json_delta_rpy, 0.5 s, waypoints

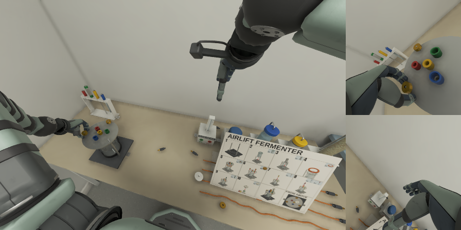R 457 -23 512, 0 0 -100, 100 0 0, 81, tips 13 -10 103, 18 89 104, 3 90 105, -11 90 102. L 354 553 197, -1 0 -100, -94 -35 1, 34, tips 13 -16 105, 20 -62 105, 5 -62 105, -8 -34 55. Base. Camera 130 24 717, 66 19 -73, 28 -96 0

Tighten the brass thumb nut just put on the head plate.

{"right": {"position": {"x": -0.2, "y": 0.0, "z": 0.1}}, "left": {"position": {"x": 1.1, "y": 1.4, "z": 0.6}, "rotation": {"roll": 0.4, "pitch": -0.6, "yaw": 51.1}, "thumb": {"thumb_x": 0.2, "thumb_y": 0.4, "thumb_z": 0.0}, "index": {"index_x": 0.0, "index_y": 0.6, "index_z": 0.3}, "middle": {"middle_x": 0.0, "middle_y": 0.7, "middle_z": -0.1}, "ring": {"ring_x": 0.0, "ring_y": -0.1, "ring_z": -0.5}}}
